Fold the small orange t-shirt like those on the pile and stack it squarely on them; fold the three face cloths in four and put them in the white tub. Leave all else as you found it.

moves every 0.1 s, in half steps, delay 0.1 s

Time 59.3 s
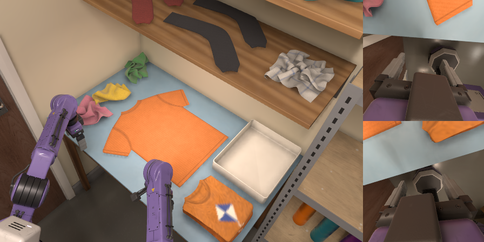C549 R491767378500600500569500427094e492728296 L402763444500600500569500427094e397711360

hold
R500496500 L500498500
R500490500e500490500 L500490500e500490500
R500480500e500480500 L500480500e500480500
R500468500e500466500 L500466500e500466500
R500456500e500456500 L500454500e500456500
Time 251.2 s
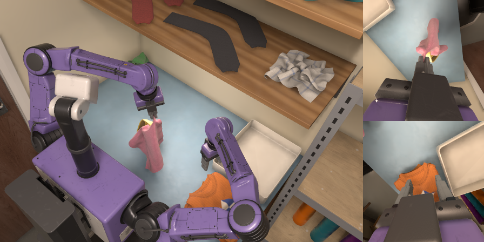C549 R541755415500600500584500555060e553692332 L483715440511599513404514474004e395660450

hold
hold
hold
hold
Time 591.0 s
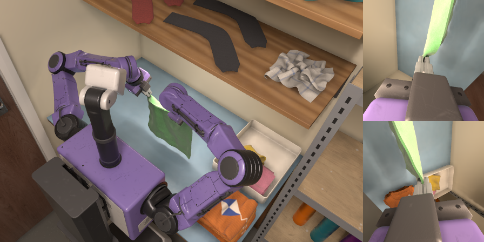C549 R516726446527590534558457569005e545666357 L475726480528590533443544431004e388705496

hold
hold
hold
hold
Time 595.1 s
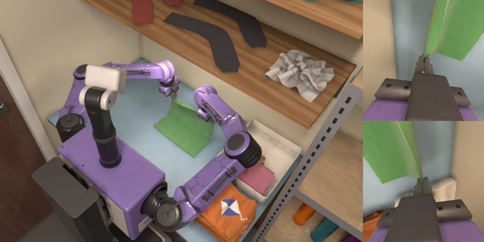C549 R544762478522594527560465572005e555687386 L501762514522594527440534428004e407726502

R477522473506500496500e506498489 L484522480506500496500e477518499
R472530465506498494500 L479530474506500494500
R467538459509498492500 L476536471508500494500
R466542457509498492500 L474542470508500494500
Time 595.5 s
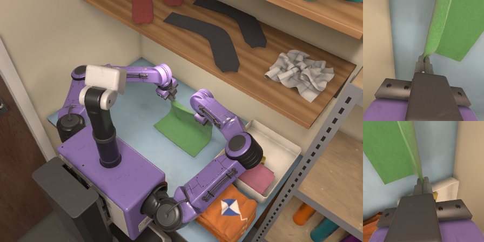C549 R541765474525592530559461571005e555686384 L499765511524593529441538429004e402728502

R464544456509500492500 L473544468509502492500
R466548457509500492500 L473546468509502492500
R465550459509500492500 L473548468509502492500
R467552459509500491500e491496509 L474552470509500492500e465526492
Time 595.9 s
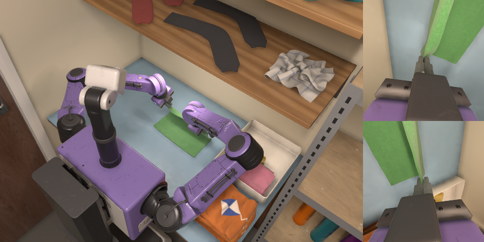C549 R536772468529589534557455569005e554684383 L495772506528590534442544431004e396731501

R468552462511500491500 L474552470509500492500e465530490
R470554463511500491500 L476554471507500492500
R472556465511500493500 L476554471507500492500
R473554468509500492500 L478554472508500494500
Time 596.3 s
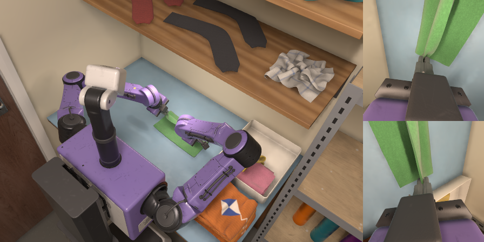C549 R531781462533586540555448566005e552684386 L491781501531587538444549433004e391735499

R477548473509500492500 L480550477508500494500
R482538479 L485538482
R488528485 L489528488503500497500
R492516491503500499500 L494516492
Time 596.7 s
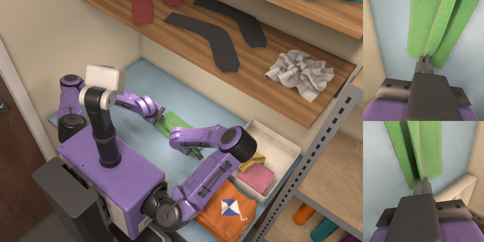C549 R527788458536583543553444564005e550686390 L488788498534585541446553435004e389738498

R497508495
hold
hold
hold
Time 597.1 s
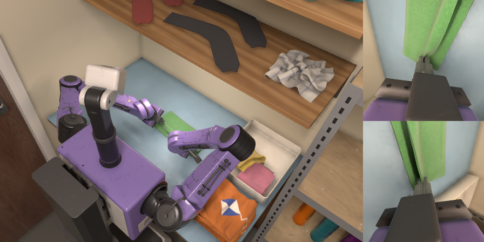C549 R527790457536582544553443563003e550686391 L488789497534584542446554435004e388738498

R499500497501500498500 L498500499501500498500
L497500497
R496498494 L494500494
R492498493501500498510 L492500491500500500503
R492498491500500500504 L492500491
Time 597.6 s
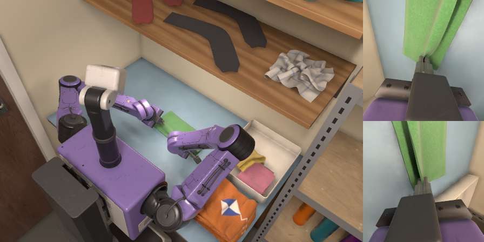C549 R526789456537582544552443563011e550686391 L487790496535584542446554435004e387738498

R492498491 L492498491500500500506
R494498492500500500504 L492498491
R494496494500500500510 L494496494500500500506
R496496494 L496496494
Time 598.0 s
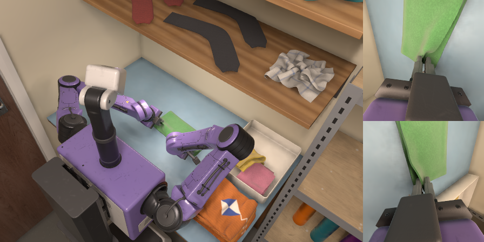C549 R525789455537582544552443563016e549685391 L486789495535584542446554435016e387738498

R496494494497500501506 L496494494499500502506
R496494494 L496494494
R494492494 L492492491497500503500
R489492488494500504500e508496488 L488492485494500506500
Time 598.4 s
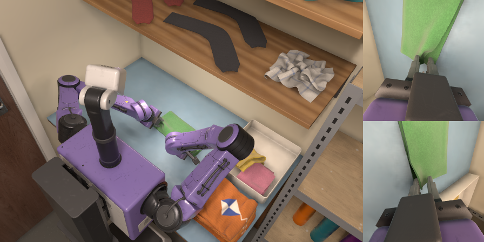C549 R524788454536583543552444564022e549684390 L485788494534584541446554435022e386737498

R484490480491500508503 L482490479488500511504
R480488472488500511500 L477488475485500514500
R479486468487500513503 L477484475482498515500
R480482470489506515500 L480480483479488512500
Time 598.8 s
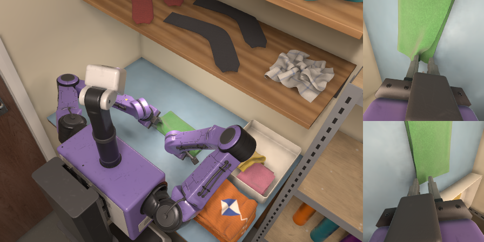C549 R522787450533586539555449567028e550683387 L482787491529589535443546432026e386735498

R485476474490512516500 L488472492478478508504e509488505
R493468477492518516500 L494464500477468505500
R497462478492522518505 L498456506475464504503
R501456479494522519500 L502450507475462504500
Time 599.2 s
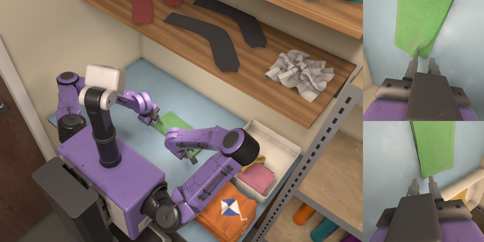C549 R520782446528591532564458564033e551680382 L480782490521594528452535419033e388733499

R503454478494524519500 L503450509476460502500
R505454479494524519500 L504458508476460502500
R507458479494524517503e515494454 L503468509478458503503
R507462479495524515500e514494458 L506478508478458501500
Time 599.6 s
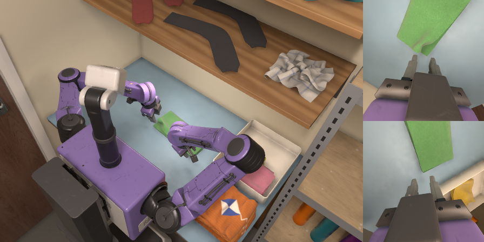C549 R521775443522594526576467556036e554678374 L481775491515597519471523407036e391728500

R510466478496526513500e508494463 L508486509483456501500
R512470477497526509500e504490463 L508490509484456499500
R512470477497528509500e501490465 L507492511485456499500
R513472475499528508500 L507494511485456499500
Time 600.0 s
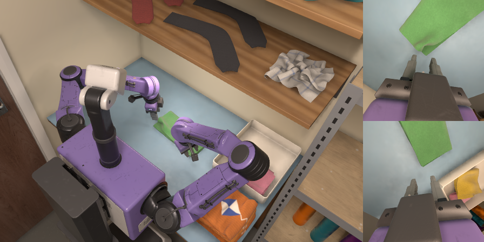C549 R522770440519596521585473545036e555677368 L482773493511599513494514401036e393726500

R515472475499528510503 L509494511485456499504
R517474474499528510500 L509496509485456499500e514496503
R517474474499528510500 L511494510485454499500e513500504
R520474473499526508500 L511494512487454500500e513498504
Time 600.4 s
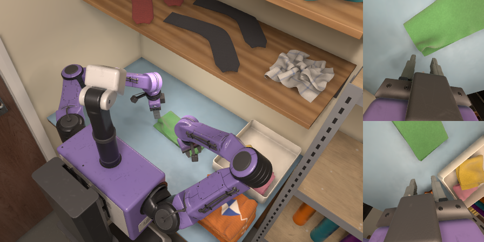C549 R525766436517597518592478532039e555675361 L483772494509599507518506402040e395725501

R520474471497526508500 L510496514487454500500
R522476472497528508500 L510496514485456499500
R523478470499528510503e505506453 L512498515485456499503
R525480470499528510500e508510452 L514496515485456499500
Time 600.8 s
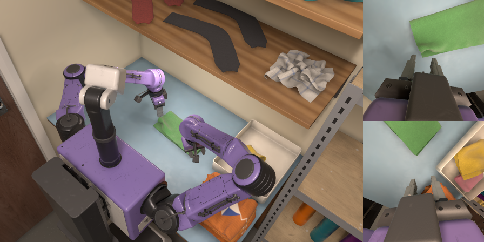C549 R528762431515598515597482518042e556675355 L485771497508600502542498409041e397724501

R527480469499526510500 L514498515485456499503
R529482470499528508500 L514498515485456499500
R529484470497528508500 L514498515485456499500
R528486472497526508500 L514498515488458498500
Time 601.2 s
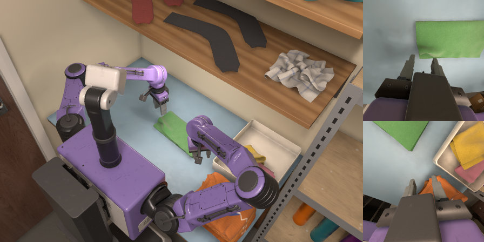C549 R533759426512598513599488503042e557676347 L487771499509600496562491422044e399724501

R528488473497522508500 L512498515490462499500
R522492480500518506500 L509500511492470499500
R516494484499512504500 L506500508494480500500
hold
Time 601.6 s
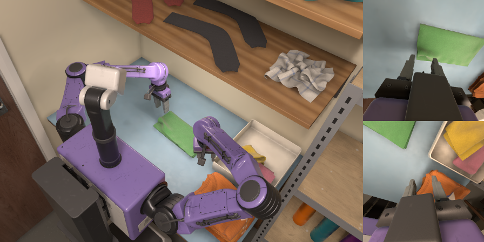C549 R536757423509599511599491493042e558678341 L489771501510599492575488435044e399723501

L501500503
hold
hold
L500500500500504500500
L500500500502508501500
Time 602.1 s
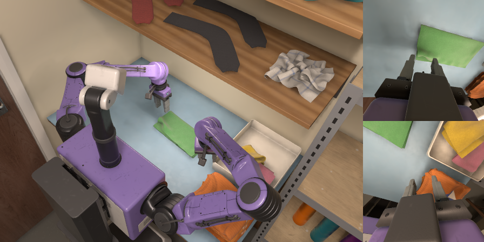C549 R537757422509599511599492492042e558678341 L489771501510599492576487436044e400722501

L498500499502518501500e502508501
L499500497503528499500
L499500497504538499500
L499502497504544499500
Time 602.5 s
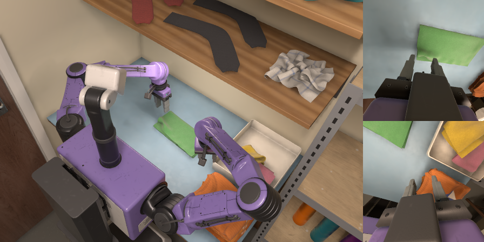C549 R537757422509599510599491492042e557678341 L489771501509599492569488429044e400723502

L499504497504548501500
L499504497504548501503e508514503
L499506497504550501500
L499506497506550502500
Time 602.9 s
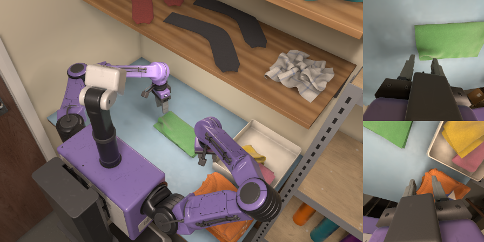C549 R537757422509599511599491492042e557678341 L488771501507599492549490413047e401725502

L497508497506550502500
L497508497506550500500
L497510497504550499500
L499510497504550499500
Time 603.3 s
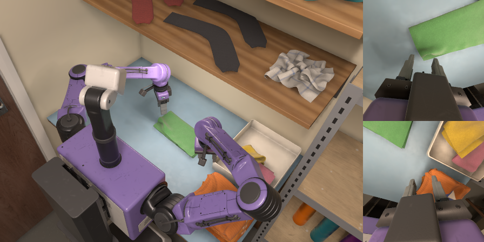C549 R537757422509599511599491492042e558678341 L488773500505600493524493403047e402726502

L499512497504550501500e506516500
L499512497506550502500e506518500
L499514497506550502500e506518500
L499514497504550499500e504516499
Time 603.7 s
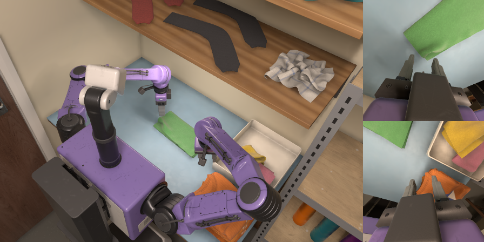C549 R537757422509599511599491492042e558678341 L488775500503600495497495400047e403729502

L499514497504550501500e504516499
L498516499504550501500e504516499
L498516499506550500500e503518499
L499518497506550500500
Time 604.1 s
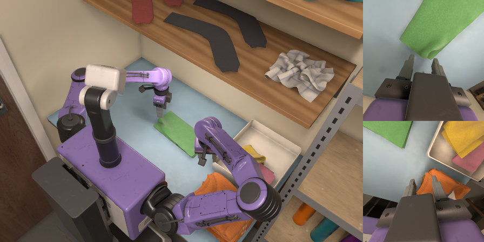C549 R537757422509599511599491492042e558678341 L488777500501600497470497405047e404731502

L499518497504552499500
R500500500 L498518499504550501500
L498520499504542501500
L500524500504530501500
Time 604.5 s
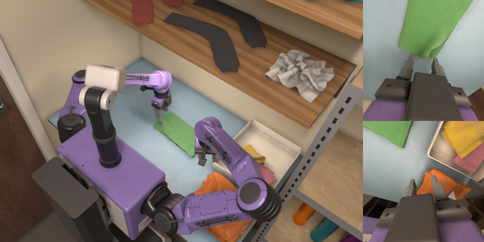C549 R537757422509599511599491492042e558678341 L487780500500600499445499417047e404733501

L501532498502518501500
L499540497e501526496
L499544497
L499542497
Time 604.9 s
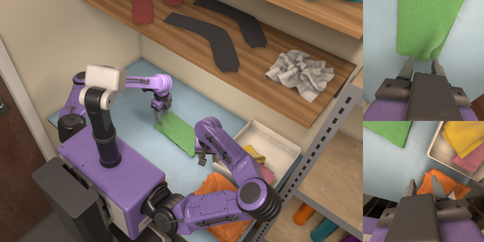C549 R537757422509599511599491492042e558678341 L487785499500600500436500423047e404737501

L500534500
L500524500
hold
hold
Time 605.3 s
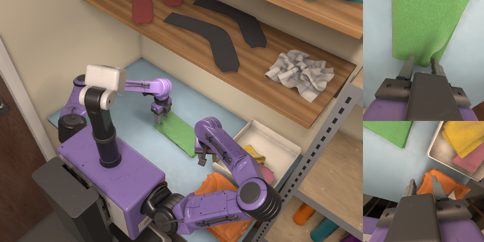C549 R537757422509599511599491492042e558678341 L487790499500600500436500423047e403739501

hold
hold
L498500499500500500493
L497500497500500500484
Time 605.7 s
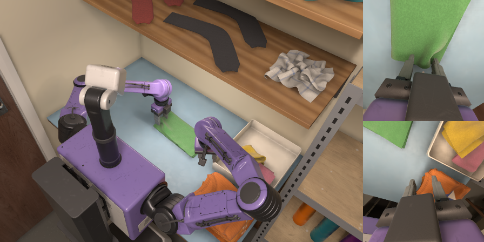C549 R537757422509599511599491492042e558678341 L487791499500600500436500423040e403739501

L496500494
L494500492500500500490
L494500492500500500490
L494500494500500500493
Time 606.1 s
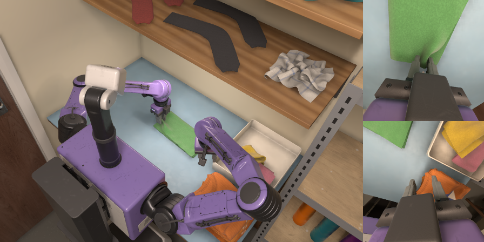C549 R537757422509599511599491492042e558678341 L487791498500600500436500423021e403739501

L494500494
L494500494500500500494
L494500494
L494500494
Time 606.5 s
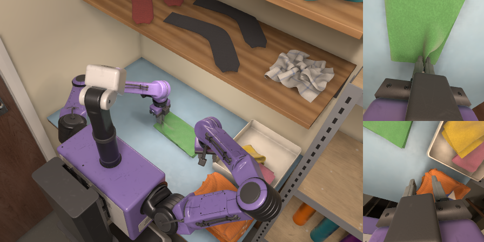C549 R537757422509599511599491492042e558678341 L486791497500600500436500423008e402739501

hold
hold
hold
L501500498500500500495
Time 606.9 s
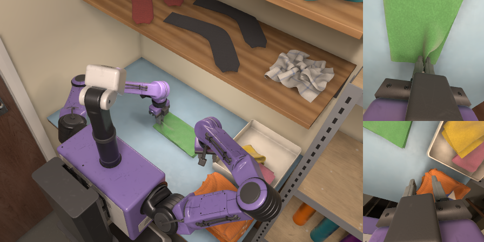C549 R537757422509599511599491492042e558678341 L485791497500600500436500423008e401739501

hold
L499500497
hold
hold
hold
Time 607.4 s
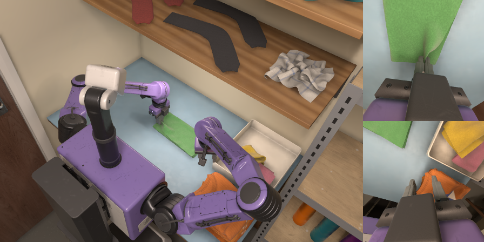C549 R537757422509599511599491492042e558678341 L485791496500600500436500423005e401738501

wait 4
L502494501497500501500
L501486503494500506500
L503476505485500512500
L504468508479500518500e539486504
L506466508473500523500
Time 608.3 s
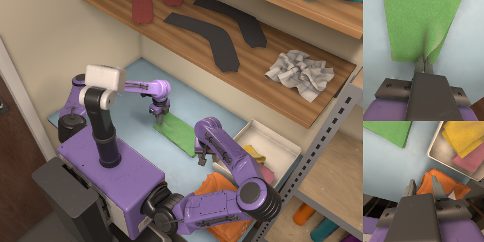C549 R537757422509599511599491492042e558678341 L485789497496600496436494423005e404737501

L508466509468500525500
L508470509468500527500
L508474509468500527500
L506482506473500523500
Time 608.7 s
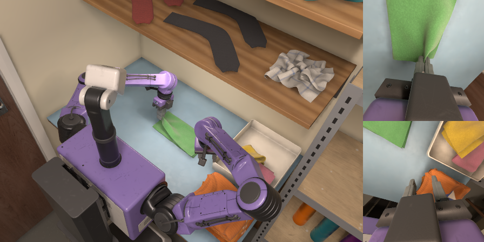C549 R537757422509599511599491492042e558678341 L486784498483596480439473426005e413733502

L504488506480500516500
L503492503
L501496503494500504500
hold
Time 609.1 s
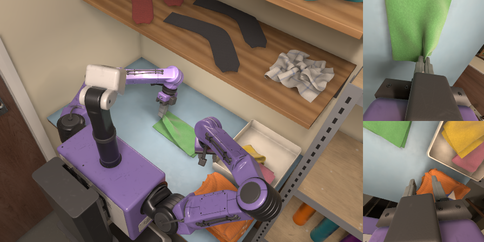C549 R537757422509599511599491492042e558678341 L487782499475592470441461429005e418730501

hold
hold
L492496491500500500525
L487490483500500500540
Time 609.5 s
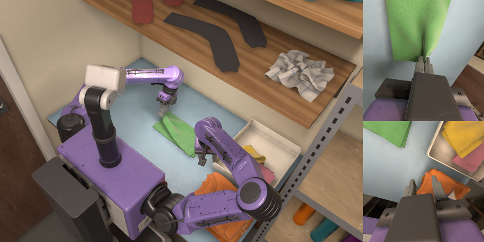C549 R537757422509599511599491492042e558678341 L487781499475592469442460429019e418730501

L480486477500500500531
L480486478
L486486485
L492486491e496500501
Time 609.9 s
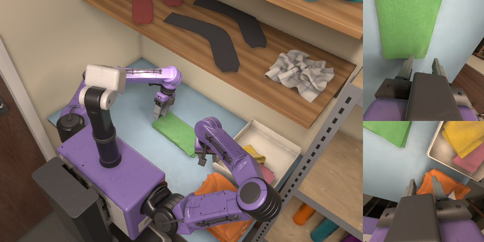C549 R537757422509599511599491492042e558678341 L484779496475592469441460429050e415729502

Re503506497 L497484495e500496500
L499482497e502494501
L500484500
hold
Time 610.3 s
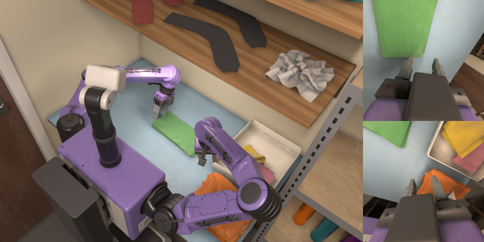C549 R537757422509599510599491492042e558678341 L484777495475592469441460429050e414728502

hold
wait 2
L500500500500496500500
L502500501502492501500
L501500503504482501500
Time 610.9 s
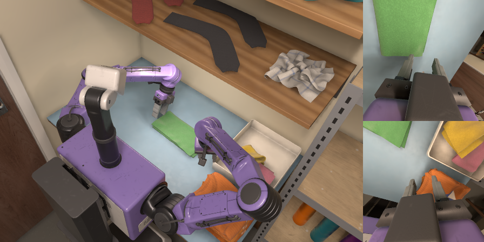C549 R537757422509599511599491492042e558678341 L484776495475592469442460429050e414728502

L503500503506472502500
L503500505506462500500
L504502506508454501500
L504502508510450501500e477500501
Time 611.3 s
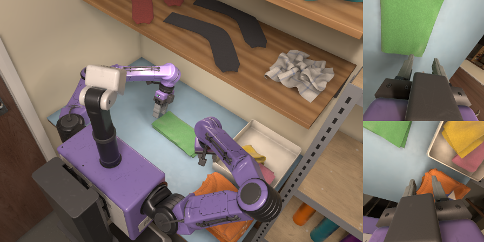C549 R537757422509599511599491492042e558678341 L484776496479592468454462420050e412727502

L504502508510448501500
L504502506510448501500
L504502506511448499500
L504502506511448499500
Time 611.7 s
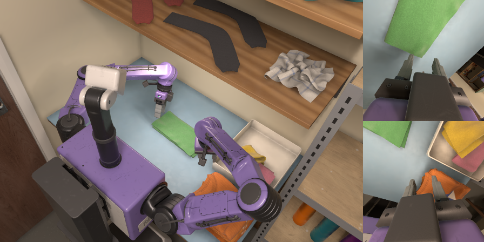C549 R537757422509599510599491492042e558678341 L485777497487594469479466408050e408726502

L506500506511448499500e477498501
L506500508510448501500e478498501
L506500508510448501500e478498501
L504500508510448501500e479496499
